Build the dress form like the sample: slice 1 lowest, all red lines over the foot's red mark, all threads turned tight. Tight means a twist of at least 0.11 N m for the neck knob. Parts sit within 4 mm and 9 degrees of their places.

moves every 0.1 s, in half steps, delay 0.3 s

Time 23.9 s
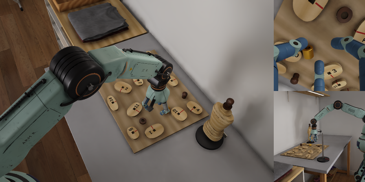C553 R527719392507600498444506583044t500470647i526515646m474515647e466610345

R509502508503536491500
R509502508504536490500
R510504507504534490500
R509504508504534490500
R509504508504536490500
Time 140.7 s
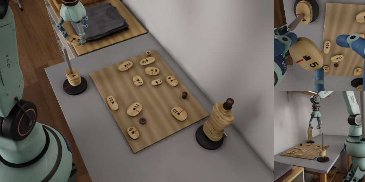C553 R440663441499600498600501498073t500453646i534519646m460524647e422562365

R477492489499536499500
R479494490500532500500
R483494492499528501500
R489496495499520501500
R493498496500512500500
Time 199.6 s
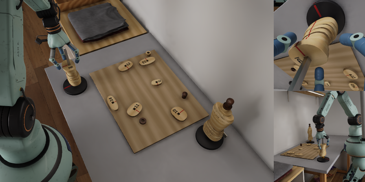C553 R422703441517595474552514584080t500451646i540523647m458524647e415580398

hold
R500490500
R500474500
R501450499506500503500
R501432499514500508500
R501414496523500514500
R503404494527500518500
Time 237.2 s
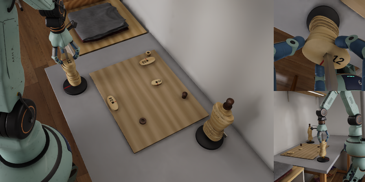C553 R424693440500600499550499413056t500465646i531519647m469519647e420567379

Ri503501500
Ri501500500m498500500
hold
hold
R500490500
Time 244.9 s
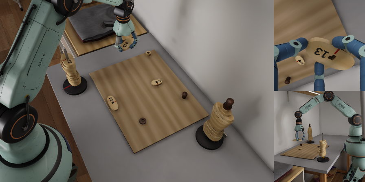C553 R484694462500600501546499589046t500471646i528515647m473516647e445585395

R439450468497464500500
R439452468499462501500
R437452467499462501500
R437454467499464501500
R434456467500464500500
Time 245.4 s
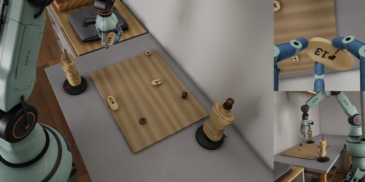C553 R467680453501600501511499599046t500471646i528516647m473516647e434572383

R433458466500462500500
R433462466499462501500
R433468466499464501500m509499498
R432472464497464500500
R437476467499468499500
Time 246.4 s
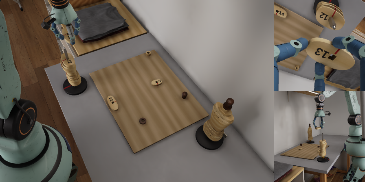C553 R433661436501600501449500586046t500471646i528516647m473516647e420560357

hold
hold
R499510496
R496522490
R494536486501502501500
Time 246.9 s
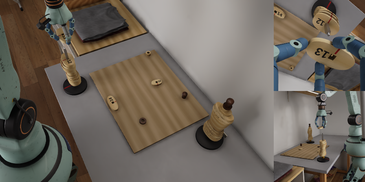C553 R431661435501600501446500584046t500471646i528516647m473516647e419560357

R493544485
R494544489500502500500
R497536494
R499532499
R500532500
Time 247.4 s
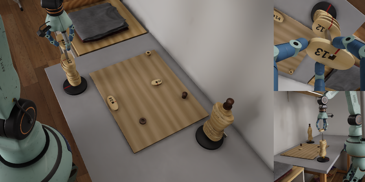C553 R429670432500600501447499585046t500471646i528516647m473516647e419560358

R500540500t500501500m509498497
R500550500
R499552501
R500546500
R500534500
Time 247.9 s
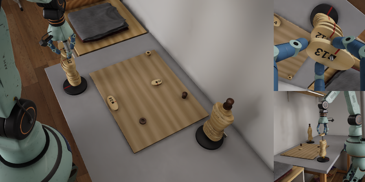C553 R429680431500600501447499585046t500471646i527516647m473516647e420562365

R500524500i494498498m507499498
Rt500501500i498499500m502500500
R500504500t500499500i501501500m499501500
Rt500496500i502502500m497502500
Rt500494500i504503500m496503500
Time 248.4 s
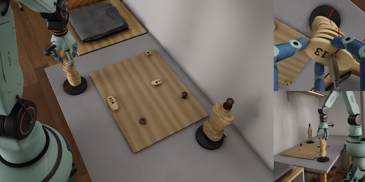C553 R429689431500600501447499585046t500471646i528516647m473516646e421564371

Rt500493500i505504500m494504500
Rt500495500i504502500m496502500
Ri502501500m498501500
hold
hold
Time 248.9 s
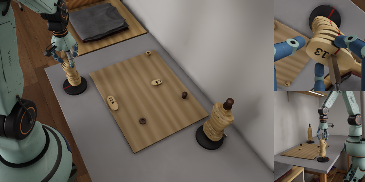C553 R429690431500600501447499585059t500464646i532519647m467519647e421564371

R500490500
R500476500
R499454499
R500434500
R500414500
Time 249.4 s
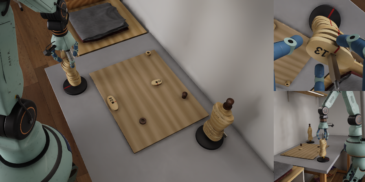C553 R429687431500600501447499585061t500462646i534519647m466520647e421563369

R503406497t500505500i495497500m504497500
R518416490497502500500
R536440480t500501500i498499500m501499500
R559490468t500504499i494497498m506497498
R573532459499502501500t500501500i499499500m502499500
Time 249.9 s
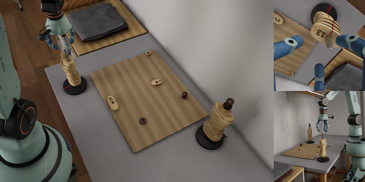C553 R431665430500600501447500585055t500466646i531518647m469518647e419559355

R574558458t500501500
R567572462499502499500
R560582467500504497500
R555586469
R552586470499502499500
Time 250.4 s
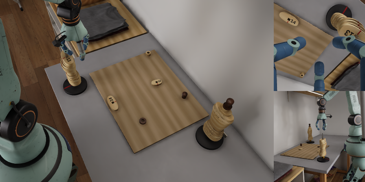C553 R448673420499600500449499586050t500467646i528516647m471516647e422559355

R553588471499502499500
R553590471501504499500
R552590470
R552586470500502497500
R553584471499502499500
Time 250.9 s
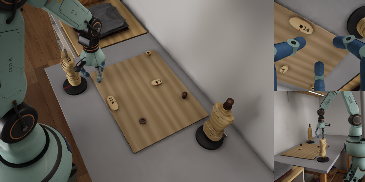C553 R463697412499600500452499587050t500467646i529516647m471516647e434565368

R546574475
R538562478501502499500
R525544485
R514526491
R506510494499500499500
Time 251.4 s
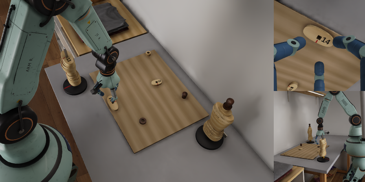C553 R476718404499600500453499588050t500467646i529516647m471516647e450576378

R501502499
R500500500
hold
R500502500
R500508500
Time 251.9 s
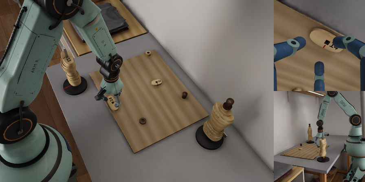C553 R478722403500600500453500588050t500467646i529516647m471516647e453578380

R501516501
R501530501
R503542500
R503546500
R501542501
R499532501
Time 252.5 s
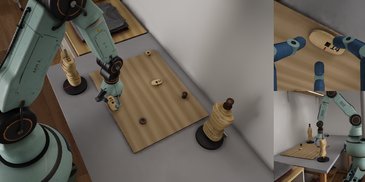C553 R478727403500600500453500589050t500467646i529516647m471516647e457583383

R499520499
R499508499
R500504500
hold
Rt500505501i494497500m505497500
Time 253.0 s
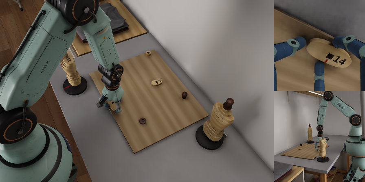C553 R478735403500600500454500589050t500467646i529516647m471516647e461588387

Rt500511501i490494500m510494500
Rt500506500i495498499m505498500
Rt500502498i495497497m505498498
Rt500501498i492496497m506497497
Ri493496497
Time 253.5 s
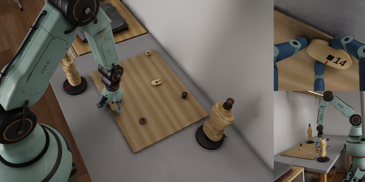C553 R478735403500600500453500589040t500473647i525514648m475514647e461588387

Ri493498498m506498498
Rm506499498
hold
R500498500
R500488500
R500474500
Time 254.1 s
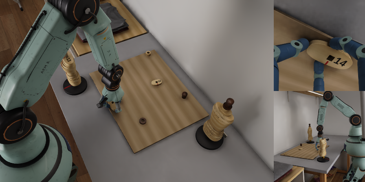C553 R478735403500600500454500589039t500473646i524513646m475513646e461589387

R499452499
R499430499500504500500
R494414503500512500500
R487412507500520500500
R485432510499528501500m507499498
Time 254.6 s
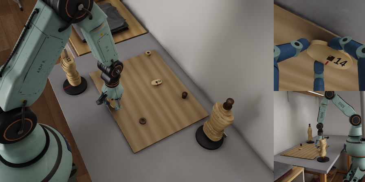C553 R478725403500600500455500589039t500473646i524513646m475513646e455581382

R480456512499534501500
R480468514499538501500
R480470514500538500500
R482470513501538501500
R479468513501538501500
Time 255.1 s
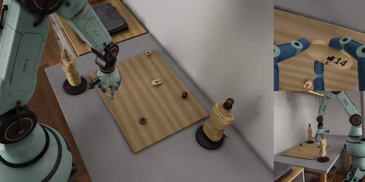C553 R474709406500600499480501598039t500473646i524513646m476513646e444571373

R479468513500538500500
R480470512499536501500
R480470514499538501500
R480470514500538500500i493499498
R479470513500538500500
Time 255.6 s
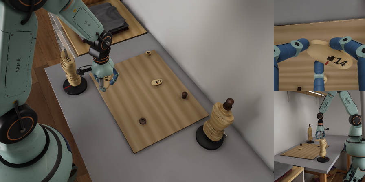C553 R468700410500600499516501599039t500473646i524513646m476513646e437567369

R480470512501538501500t500501500
R482470513501536501500
R482470513499536501500
R480470514499536501500t500501499
R479470513500538500500
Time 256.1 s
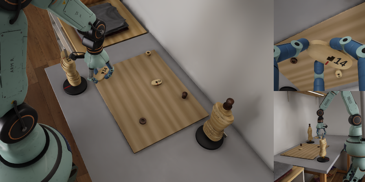C553 R462691414499600499552501585040t500473646i524513646m475513646e431564365

R480470512500538500500
R480470512500536500500
R480470514500538500500
R480470514500538500500
R479468513500538500500t500501500
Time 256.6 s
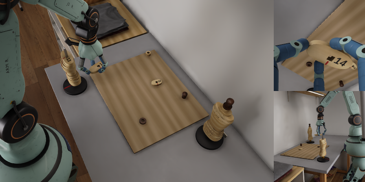C553 R457683417499600499577501564040t500472646i524513646m475513646e427562361

R480468512500536500500
R480470512499536501500m508499498
R480472512499538501500
R480470514500538500500
R480470514500536500500
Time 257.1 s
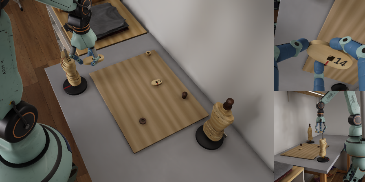C553 R452675420499600498594501534040t500472646i524513646m476513646e424560358

R478474514500538500500
R476476516500538500500
R476480516500536500500
R475482517500536500500
R471484519500538500500
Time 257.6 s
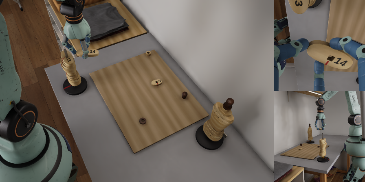C553 R445667425499600498600501495040t500473646i524513646m476513646e422559355

R471488519499538501500
R471490519499538501500
R469492520500536500500
R468492522500538500500
R469492520500538500500
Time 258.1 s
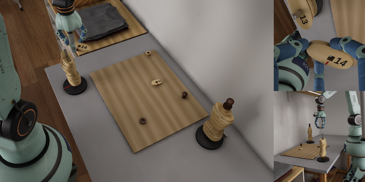C553 R438663430498600497593500463040t500473646i524513646m476513646e421560356

R469492520500536500500
R469492520500536500500
R468494522500538500500
R469494520500536500500
R472494517500532500500
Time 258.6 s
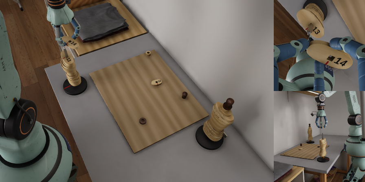C553 R430661435499600497575499434040t500473646i524513646m476513646e420560359

R478494514500528500500
R483496512499520501500
R490498507499512501500m507499497
hold
hold
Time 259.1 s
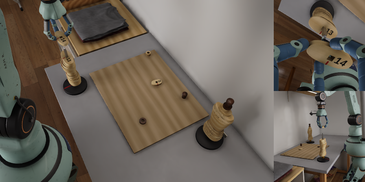C553 R423660440498600497553498416040t500473646i524513646m476513646e419561363

Rm507499498
hold
hold
R500510503501500499500
R500522503
R501536504503500497500t500500501
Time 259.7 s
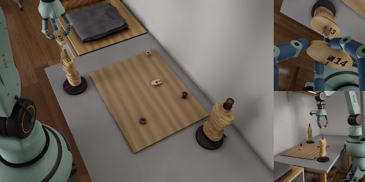C553 R423660440498600497551498414040t500473646i524513646m476513646e419561363

R503548508504502499500
R502546507504502499500
R501538504t500503499i494497498m505498499
R500532500
R501532499
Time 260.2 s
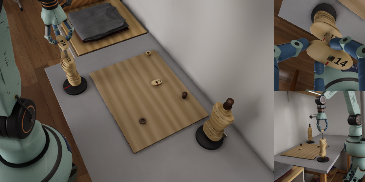C553 R423670442500600499551500414040t500472647i524513646m476513646e419562367

R501534501t500501499m506498498
R500538500i494498498
R500542500
R499540501
R499532501
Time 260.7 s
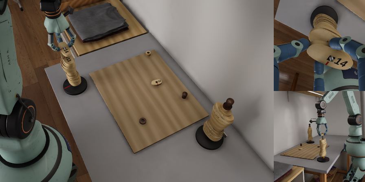C553 R423679442500600499551500414039t500473646i524513646m475513646e419564372

R500522500i495499499m505498499
R500512500i498500500m501499500
Rt500499500i501500500m499500500
Rt500496500i503501500m497502500
Rt500495500i504502500m496502500
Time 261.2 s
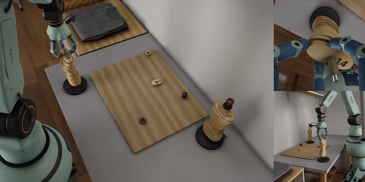C553 R423687442500600500551500414040t500473646i525513647m475513646e420566377

Rm497502500
Rt500497500i503502500
Rt500498501i502502500m499501500
Ri501502500m499501500
hold
Rt500499500
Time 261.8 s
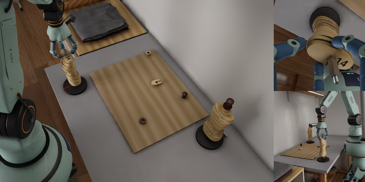C553 R423687442500600500551500414051t500467646i530516647m471516646e420566377

Rm500501500
hold
R500498500
R500488500
R500474500
R500450500
R500428500
R503408497500498500500
R513402498500496500500t500501500i499500500
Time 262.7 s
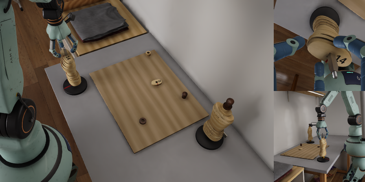C553 R423683442500600500551500414053t500466647i530517647m471517646e419565373

R548438499500484500500t500504499i495497499m504497499
R586480500499472499500t500503500i497499500m502499500
R605514501499464499500t500503499i496498499m504498499
R605534501499464499500t500499500i500501500m499501500
R602546501499464499500t500503499i496498499m504498499
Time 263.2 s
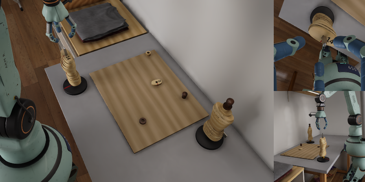C553 R430663442500600501558501419048t500468646i527516646m472516646e421562364

R599552501501462499500t500498501i501500501m499501501
R599560501501462499500t500502500i497498499m503498500
R593564501500464497500t500499501i502501501m499501501
R591564501500464497500
R592566500500462497500
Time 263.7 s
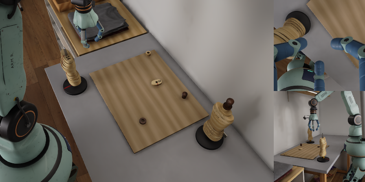C553 R461675442499600500584501446045t500469646i525515646m474515646e431567374

R593566501500462497500
R592564503501464499500m499500500
R593566501500464500500
R591564501500464497500
R589564500500464497500
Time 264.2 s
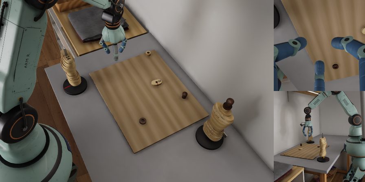C553 R484691442500600500597500475046t500469647i526515647m474516646e446578385

R589564500500462497500
R592566500500462497500
R592564500500464500500
R579556502500468500500
R565546502501474499500
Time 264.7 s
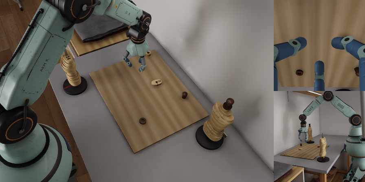C553 R509708441500600500600500509046t500469647i526515647m473516647e463595392

R547534501500482497500
R530520501500488497500
R513510501
hold
hold
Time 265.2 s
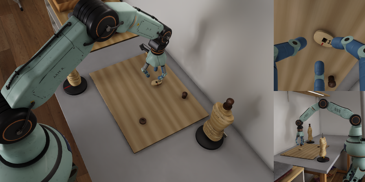C553 R526721441499600500594501533046t500469647i526515647m473516647e473609394

hold
R500512500
R500528500
R499548499
R499556499
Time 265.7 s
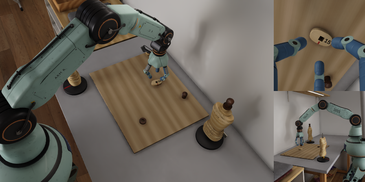C553 R527723442500600500594500534046t500469647i526515647m473516647e473610395

R500550500
R500534500
R500516500
hold
hold
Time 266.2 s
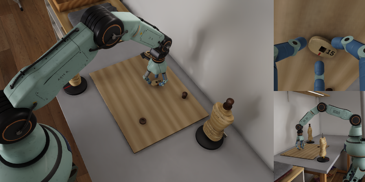C553 R527735441500600500594500534046t500469647i526515647m473516647e476618397

Rt500505500i495497500m509495500
hold
Rt500505500i495497500m504497500
Ri499500500
Rt500504499i494497498m505497498
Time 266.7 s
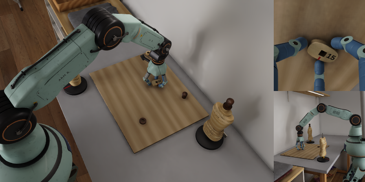C553 R527736441500600500594500534038t500472647i524514647m478513647e476618397

Rt500505498i492496497m509496497
hold
Rt500504499i492496497m509497497
Ri491497497
Rt500503499
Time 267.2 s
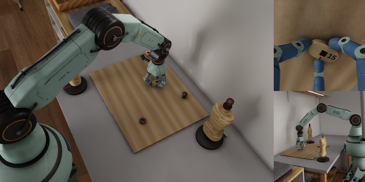C553 R527735441500600500594500534034t500475646i523512647m479511647e476618397

hold
R500494500i491498497m508498497
R500484500
R499462501
R497436500
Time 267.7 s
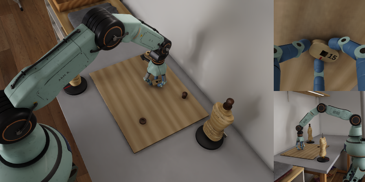C553 R527735441500600500594500534034t500475646i523512647m479511647e476617397

R487416499500504500500
R469406498500512500500
R445410497499522501500
R424424495499530501500
R411432497499536501500
